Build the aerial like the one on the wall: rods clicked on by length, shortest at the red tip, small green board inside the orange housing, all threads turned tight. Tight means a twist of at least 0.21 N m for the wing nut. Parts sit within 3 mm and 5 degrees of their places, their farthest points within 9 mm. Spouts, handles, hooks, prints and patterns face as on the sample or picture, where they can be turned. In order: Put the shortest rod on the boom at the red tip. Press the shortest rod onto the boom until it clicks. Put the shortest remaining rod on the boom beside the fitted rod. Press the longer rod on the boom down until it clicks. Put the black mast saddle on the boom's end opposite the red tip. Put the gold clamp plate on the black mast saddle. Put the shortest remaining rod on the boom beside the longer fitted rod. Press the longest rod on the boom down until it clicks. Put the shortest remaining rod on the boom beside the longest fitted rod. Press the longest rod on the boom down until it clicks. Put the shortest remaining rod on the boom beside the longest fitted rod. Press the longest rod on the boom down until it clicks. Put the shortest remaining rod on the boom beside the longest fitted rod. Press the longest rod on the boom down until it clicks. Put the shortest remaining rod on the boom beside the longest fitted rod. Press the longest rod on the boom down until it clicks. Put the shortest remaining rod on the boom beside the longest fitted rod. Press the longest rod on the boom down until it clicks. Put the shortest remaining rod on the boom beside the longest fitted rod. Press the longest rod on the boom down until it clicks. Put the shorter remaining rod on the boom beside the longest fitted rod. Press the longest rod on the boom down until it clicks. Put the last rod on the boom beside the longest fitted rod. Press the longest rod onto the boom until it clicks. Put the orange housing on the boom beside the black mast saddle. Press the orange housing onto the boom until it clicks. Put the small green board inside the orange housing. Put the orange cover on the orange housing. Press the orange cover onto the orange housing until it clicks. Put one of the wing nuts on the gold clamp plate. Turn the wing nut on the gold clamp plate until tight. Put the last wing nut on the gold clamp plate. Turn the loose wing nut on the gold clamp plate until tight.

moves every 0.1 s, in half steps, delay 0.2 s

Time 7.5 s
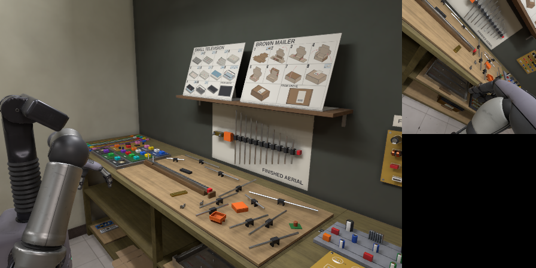C513 R405600487500600500594500535080t513490603i518589604m503590605r489590602e422547414

hold
R500494500
R500482500e500484500
R500466500e500466500
R500448500e500450500
R500436500e500446498
R500438500e500446498
R500442500e500448500
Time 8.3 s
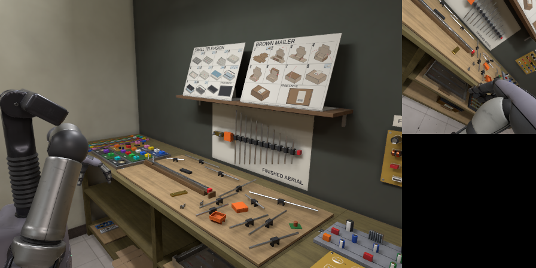C513 R405595487500600500594500535080t513490603i518589604m503590605r489590602e422543414

R502448500e500448500
R502450500e500448500
R502450500e500448500
R500454500e500448500
R500464500e500452502
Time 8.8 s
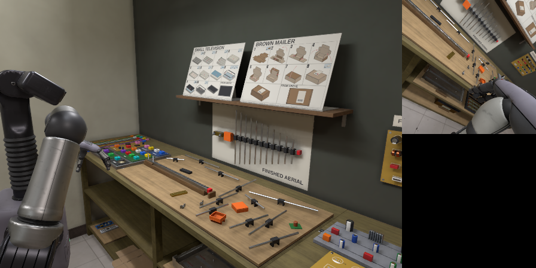C513 R405582487500600500594500535080t513490603i518589604m503590605r489590602e422531414

hold
hold
hold
hold
hold
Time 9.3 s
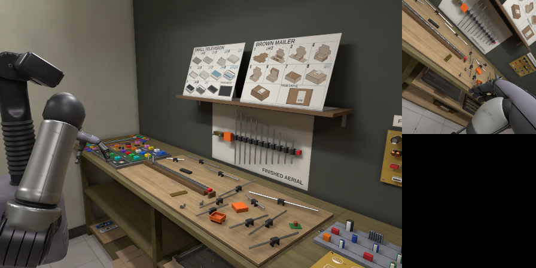C513 R405576487500600500594500535080t513490603i518589604m503590605r489590602e422523414

hold
B502505502
R500498500 B505512505
B508521509
B511529512
B513537515
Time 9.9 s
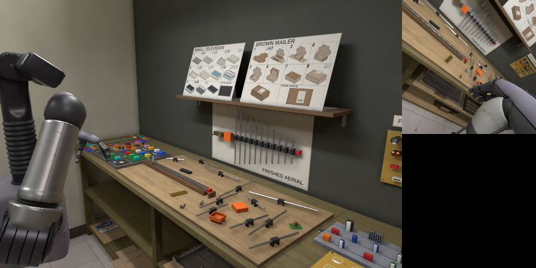C513 R405575490500600500593500536080t513490603i518589604m503590605r489590602e422523416

B516543517
B518549520
B520555523
B522560525
B523564526
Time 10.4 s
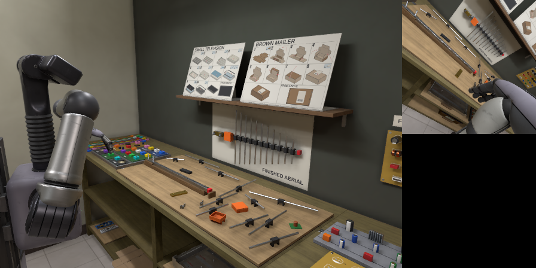C513 R399575515500600500591500542080t513490603i518589604m503590605r489590602e421523440

B524566527
B524568528
B525569529
B524568528
B524567527
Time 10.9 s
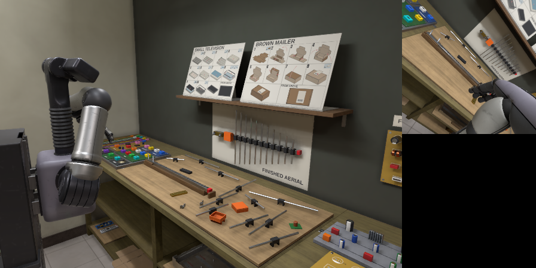C513 R387575553500600500586500550080t513490603i518589604m503590605r489590602e417523479

B523564526
B522561526
B520556524
B519551521
B517545518
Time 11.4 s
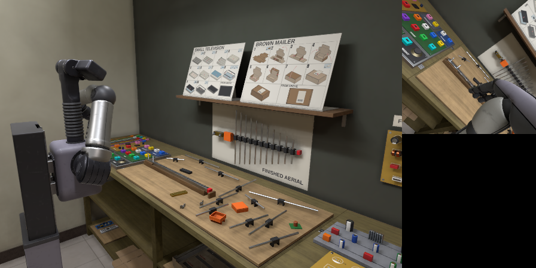C513 R372576589500600500581500558080t513490603i518589604m503590605r489590602e408523519

B514538516
B511531513
B509523510
B506515506
hold
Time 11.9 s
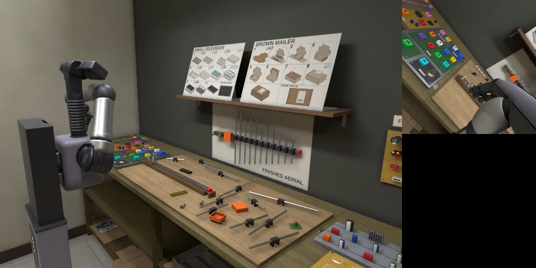C513 R361576610500600500578500563080t513490603i518589604m503590605r489590602e401523544

hold
hold
B500501500
Rr500495501
Ri501500500m501500500r500472498
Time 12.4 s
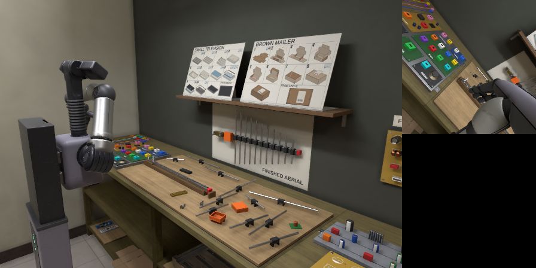C513 R359575612500600500577500564080t513490603i518589604m503590605r489590602e399523548

Ri502500500m502500500r501448478
Rr502454460
Rr501475459
Rr501494477
hold
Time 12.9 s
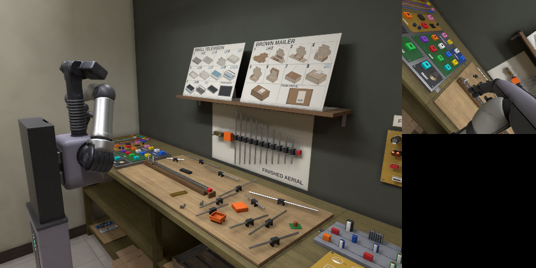C513 R359575613500600500577500564080t513490603i520589604m505590605r491536573e399523549

Rr500500496
hold
R501498506502500500500
R505496514508498501500r500500499
R508492527514496501500
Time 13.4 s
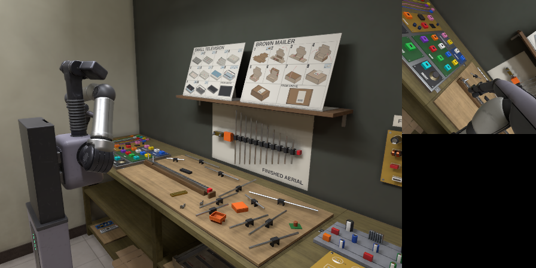C513 R359575613500600500577500564080t513489603i520589604m505590605r491534556e399523549

R510488539520494502500e516502505
R513484551526494502500e519506510
R514478562532490505500e525508510
R518472572540488506500e527508509
R517466578544484504500e531508509
